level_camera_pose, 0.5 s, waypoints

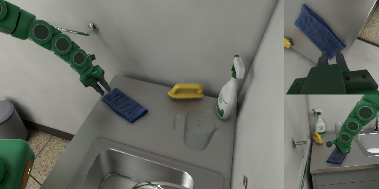R -167 738 764, 47 88 0, -88 47 -10, 26. Camera 802, 0 71 71, 100 0 0
R458684441547588500412547490026

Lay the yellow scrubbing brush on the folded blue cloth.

R481679442543590506420540455028
